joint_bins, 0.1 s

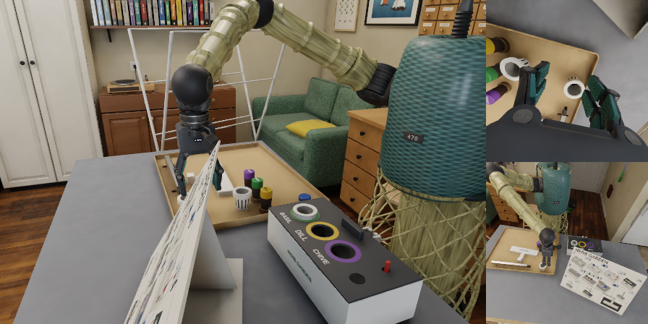R joints 124 26 44 85 -53 -68 -33, 850 -169 967, -1 1 -100, 95 -32 -1, 69. Torso joints 566. Base. Camera 1183 454 1317, -55 -74 -39, -80 60 0

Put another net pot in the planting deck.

127 129 127 125 128 128 127 164 128 128 128 128
